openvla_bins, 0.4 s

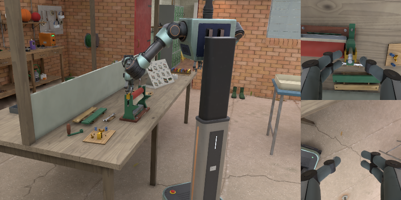R 429 -282 2479, 13 86 49, 62 -46 64, 42, tips 0 -30 145, 12 29 146, -12 28 146. L -160 -66 2023, -2 95 32, -31 30 -90, 36, tips 0 27 145, 12 -26 147, -12 -26 147. Base. Camera 800, 3 -95 -31

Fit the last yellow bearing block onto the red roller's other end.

128 128 128 128 128 128 85 128 128 128 128 128 128 128 128 128 129 90 116 128 128 128 73 128 128 128 128 128 128 128 128 128 128 128 128
